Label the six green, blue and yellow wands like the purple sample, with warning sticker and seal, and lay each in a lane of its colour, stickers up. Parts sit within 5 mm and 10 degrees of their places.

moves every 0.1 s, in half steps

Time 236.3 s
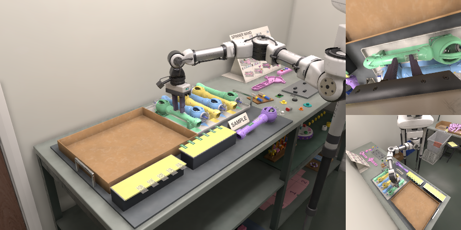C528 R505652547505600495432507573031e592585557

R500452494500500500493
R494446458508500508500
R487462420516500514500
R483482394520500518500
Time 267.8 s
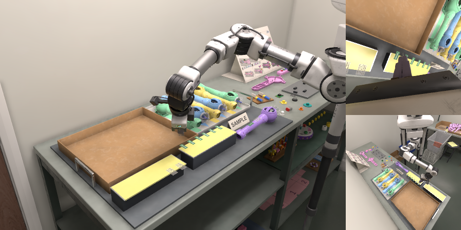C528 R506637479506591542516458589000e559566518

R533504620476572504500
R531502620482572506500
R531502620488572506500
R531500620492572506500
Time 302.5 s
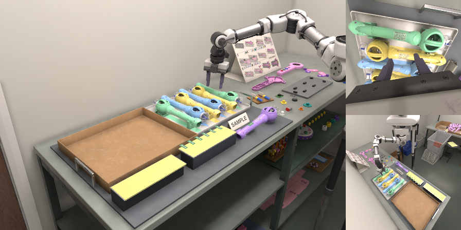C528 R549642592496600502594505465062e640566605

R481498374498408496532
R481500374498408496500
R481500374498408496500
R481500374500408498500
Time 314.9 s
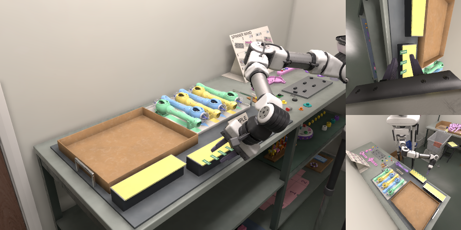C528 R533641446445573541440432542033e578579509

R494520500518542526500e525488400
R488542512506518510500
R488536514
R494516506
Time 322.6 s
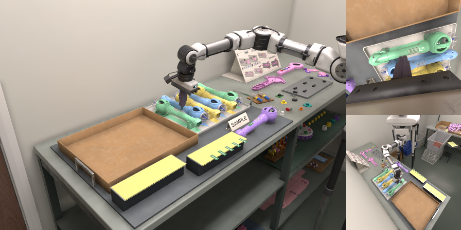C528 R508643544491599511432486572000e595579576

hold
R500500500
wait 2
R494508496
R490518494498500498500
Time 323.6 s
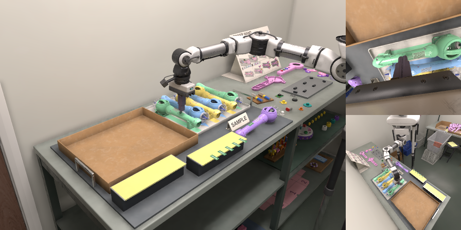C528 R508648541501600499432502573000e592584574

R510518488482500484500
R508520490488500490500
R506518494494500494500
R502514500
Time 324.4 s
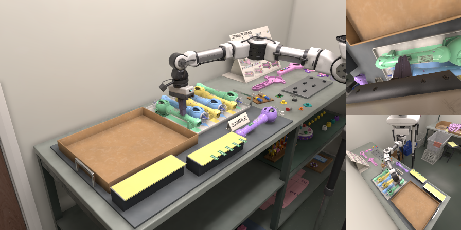C528 R509652539508599491432512572000e590589572

R494478506506500504500
R490472512516500514500
R488476514524500524500
R488476514524500524500
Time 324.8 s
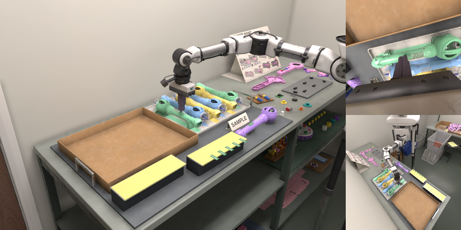C528 R508648542499600502432498573000e592584574

R490474510518500518500
R494480506510500510500
R498492502
hold
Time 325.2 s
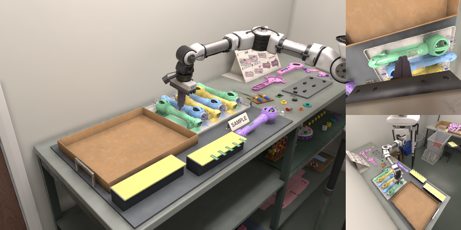C528 R506644543490599510432486572000e594579575

R500500500
hold
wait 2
R504476502
R508460506
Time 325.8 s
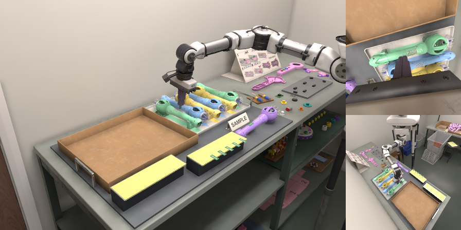C528 R507640543490599510432486572000e594578575

R510486506
R508528506
R504536504
hold
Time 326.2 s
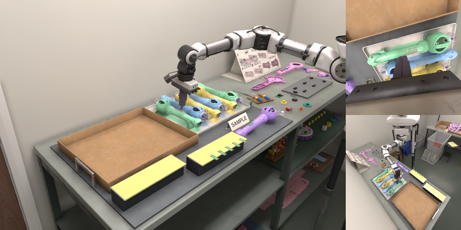C528 R508644544490599510432486572000e595579577

R502502500
R500500500
hold
hold
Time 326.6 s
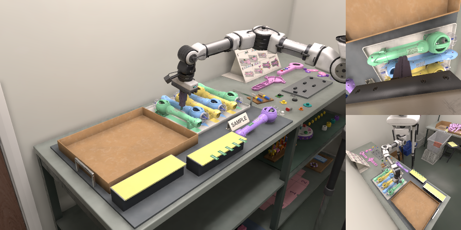C528 R508644544490599510432486572000e595579577

hold
R502510496
R504518494498500498500
R506520492490500490500
R508514490484500482500
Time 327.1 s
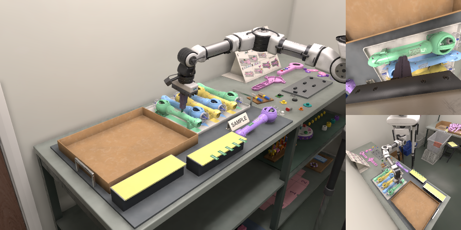C528 R509646543492599509432488572000e595581577

R510512488480500480500
R512514488478500480500
R510516490484500484500
R508520492490500490500
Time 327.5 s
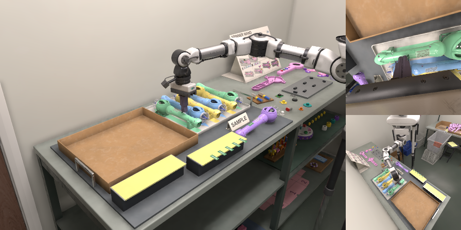C528 R511650541507600493432510573000e592587574

R504518496
R500516500
hold
R500506500
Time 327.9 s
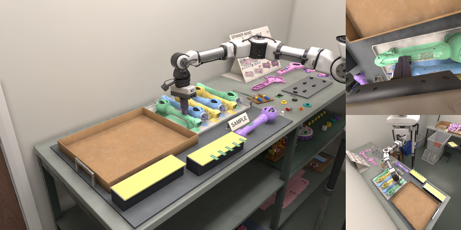C528 R512652540508599491432512572000e592588574

hold
hold
R500500500
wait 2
R500502500
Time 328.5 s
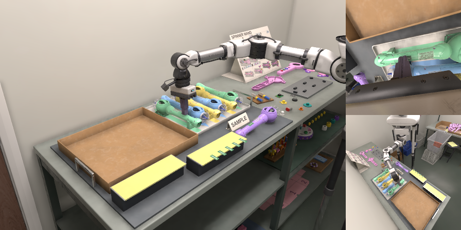C528 R511652540508599491432512572000e592588574

R500502500500500500510
R500504500500500500507
R500506500
hold
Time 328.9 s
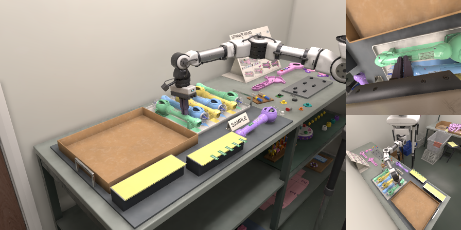C528 R512652540508599491432512572010e592588574

hold
R502506500
R504506496500500500509
R506504494
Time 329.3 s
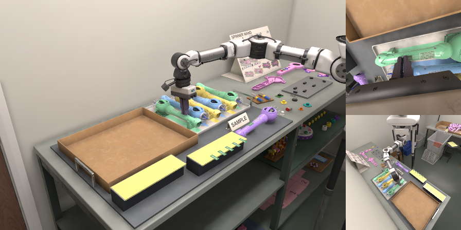C528 R512652540508599491432512573004e592588575

R506504494500500498516
R506504494
R506502494
R504498496
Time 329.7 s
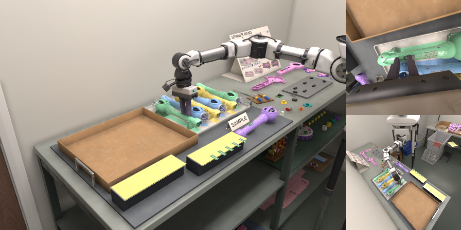C528 R513652539508599492432512573020e592588575

R504494496500500500500
R506494494502500502500
R508496492504500504500
R508500492504500504500
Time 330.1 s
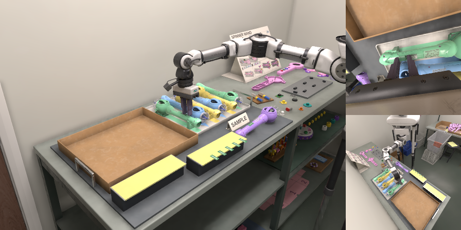C528 R514651537507600493432510573020e593587576

R508502492504500504500
R504504496
R502506500
R500508500
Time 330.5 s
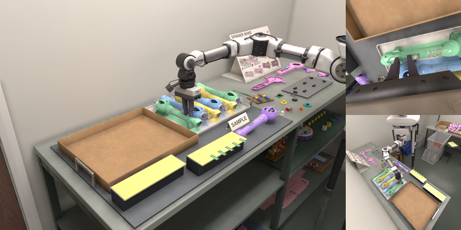C528 R515652537505600495432507573020e594586577

R500508500
hold
hold
R500476500500500500500
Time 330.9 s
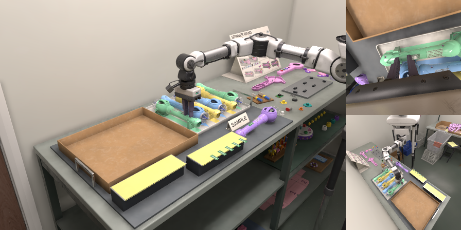C528 R515652537505600495432507573020e594586577

R502450494502500502514
R512446460510500510500
R525464420518500518500
R531482396524500522500
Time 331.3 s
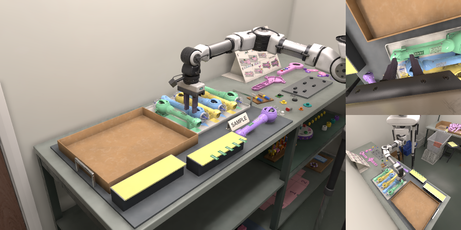C528 R518643528498600502432497573034e594579576

R533494390526500524500
R535498388528500526500
R535498386528500528500
R535498386526500526500
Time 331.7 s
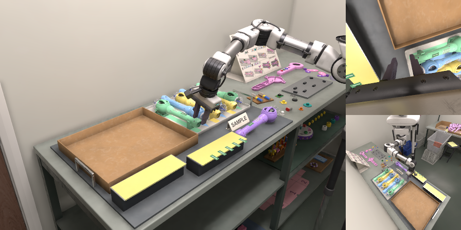C528 R525642504480595522435470570034e589569563

R535496386526500526500
R535496386528500526500
R535494386528500526500
R535494386526500526500
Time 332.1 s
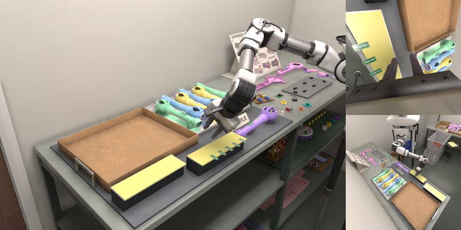C528 R532641479463583541443445561034e581565537

R535494386526500526500
R537498386528500526500
R533506394526500524500
R516528438516500516500
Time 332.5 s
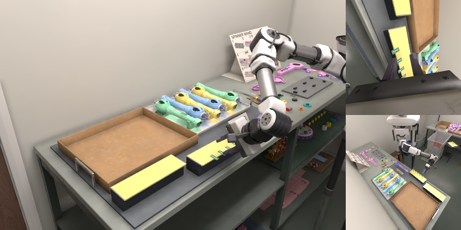C528 R539641455449566556455425548034e581569506

R498546486
R490538510
R494516506
hold
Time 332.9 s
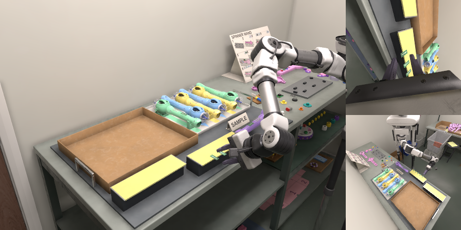C528 R539648454448563557458422546034e580574501

R500500500
hold
hold
hold
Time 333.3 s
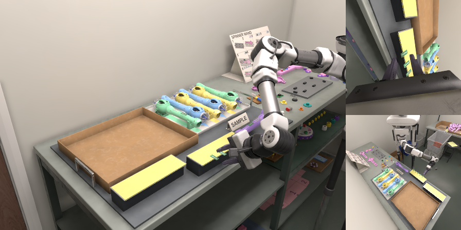C528 R539648454448563557457422546034e580574502

R492508508
R482518516
R480522520
R484518516
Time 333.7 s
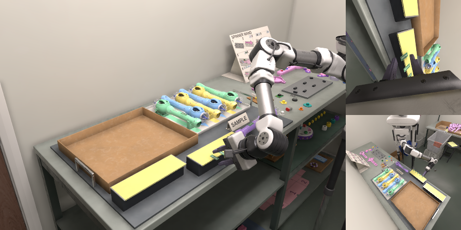C528 R535651457448563557457422546034e580575503

R490510510
R496504504
hold
R502500500500500500466
hold
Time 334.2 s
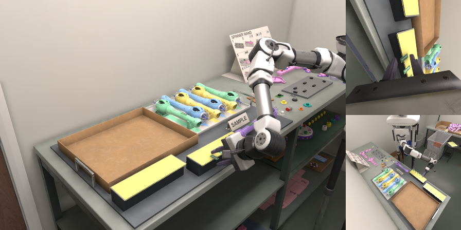C528 R535652458448563557457422546034e579576504

R500500498
hold
hold
hold
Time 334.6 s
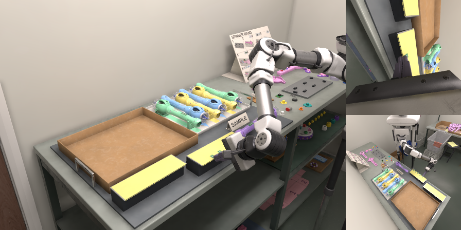C528 R535652457448563557457422546000e579576504

hold
hold
hold
hold
hold
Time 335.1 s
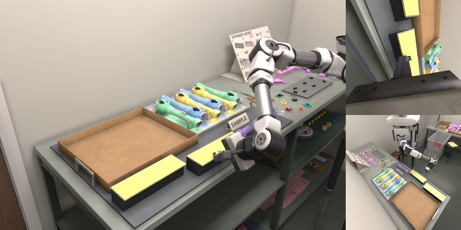C528 R535652458448563557457422546000e579576504

R496476506
R492450510
R492422514498504498500
R492414524492516494500
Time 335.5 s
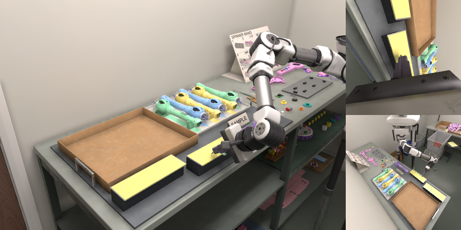C528 R534645459448563557457422547000e580570507

R490444554478540484500
R487486584464564476500
R483508600456576478500
R481508600456582486500
